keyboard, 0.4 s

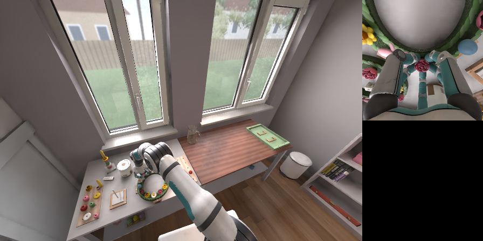R -310 924 550, -1 100 1, -100 0 -9, 25, tips 0 -22 145, 20 -6 146, 12 16 145, -12 16 145, -20 -7 145. Camera 965, 0 57 82, 100 0 0

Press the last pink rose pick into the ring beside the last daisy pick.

> a2 r13 w2 z2 thumb 0 -17 9 index 25 -7 15 middle 15 19 14 ring -13 20 13 little -23 -9 14
